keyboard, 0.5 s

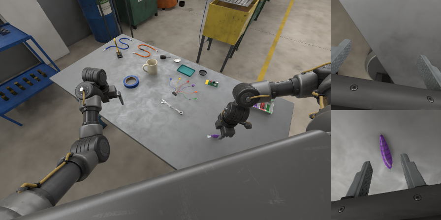R 290 665 287, 0 100 0, -4 0 -100, 48. L -303 605 431, 0 100 0, 97 0 26, 110. Base. Camera 722, 0 84 55, 100 0 0

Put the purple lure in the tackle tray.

R> a39 f11 q1 x11
